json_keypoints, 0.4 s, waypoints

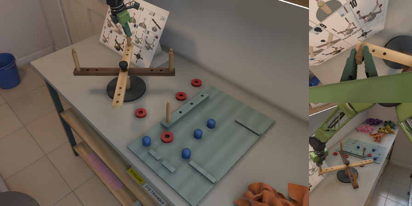R 915 269 163, 25 1 -97, 4 -100 0, 16. Base. Camera 562 -791 773, 30 66 -69, 90 -43 -2
{"arm": {"points": [884.1, 267.9, 278.6, 913.9, 287.4, 162.5, 915.5, 251.0, 162.5]}, "base": [0.0, 0.0, 0.000]}

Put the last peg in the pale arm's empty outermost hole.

{"arm": {"points": [884.0, 267.9, 277.9, 913.3, 298.1, 161.8, 915.9, 240.2, 161.8]}, "base": [0.0, 0.1, 0.000]}
